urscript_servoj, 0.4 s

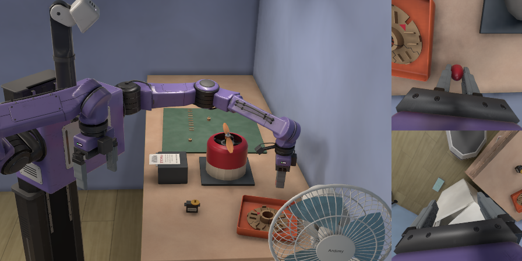R joints 152 53 62 116 -7 -121 98, 375 -199 1138, 0 0 -100, 0 100 0, 94. L joints 90 56 81 61 -56 -98 62, 590 469 857, 0 0 -100, -45 89 0, 27. Torso joints 700. Base. Camera 1163 -920 1803, -50 74 -45, 82 58 3
servoj([2.6482, 0.9245, 1.0908, 2.0183, -0.1290, -2.1096, 1.7086]) # right
rq_move(0) # right
servoj([1.5629, 0.9734, 1.4205, 1.0695, -0.9743, -1.7182, 1.0851]) # left
rq_move(180) # left
set_torso([0.700])
set_base([0.000, 0.000, 0.0000])

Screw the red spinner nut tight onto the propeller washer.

servoj([2.6491, 0.9249, 1.0912, 2.0200, -0.1289, -2.1089, 1.7096]) # right
servoj([1.8465, 1.1239, 1.3542, 1.2931, -0.8081, -1.9983, 1.7277]) # left
rq_move(194) # left
set_base([0.000, 0.000, 0.0002])
